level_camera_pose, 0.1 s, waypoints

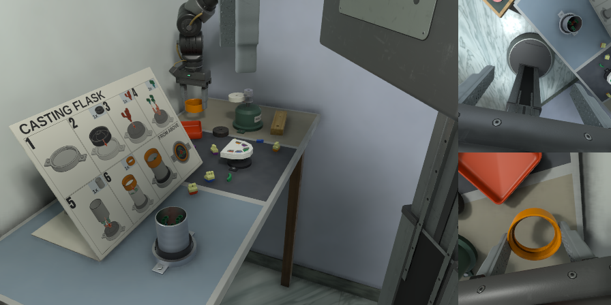R -121 457 1197, 0 100 0, -91 0 42, 67. L 7 96 431, 0 100 0, -16 0 99, 110. Base. Camera 519, 0 48 88, 100 1 0
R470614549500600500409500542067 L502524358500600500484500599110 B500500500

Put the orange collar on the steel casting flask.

R478606533500600500409500542057 B500500501
